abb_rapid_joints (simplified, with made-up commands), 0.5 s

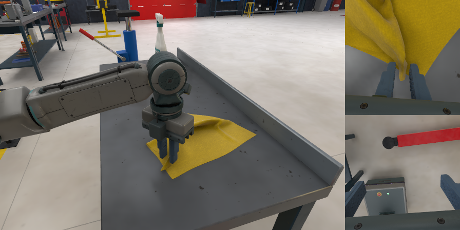R joints 48 0 68 0 -115 0, 724 -239 1084, 0 0 -100, 0 -100 0, 110. L joints 3 30 100 31 -102 43, 466 425 913, 0 0 -100, 62 -79 0, 20. Torso joints 920. Camera 369 53 1260, 24 82 -52, 96 -29 -1
T_ROB_R: MoveAbsJ [47.7,0.0,67.6,-0.1,-115.3,0.0], v10, fine, tool0;
T_ROB_R: g_MoveTo 110.0;
T_ROB_L: MoveAbsJ [2.9,30.2,100.3,30.8,-101.7,43.3], v10, fine, tool0;
T_ROB_L: g_MoveTo 19.9;
Set_torso [919.8];

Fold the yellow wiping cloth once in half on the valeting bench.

T_ROB_L: MoveAbsJ [9.0,41.1,90.3,41.2,-98.8,29.5], v200, fine, tool0;
T_ROB_L: g_MoveTo 24.8;
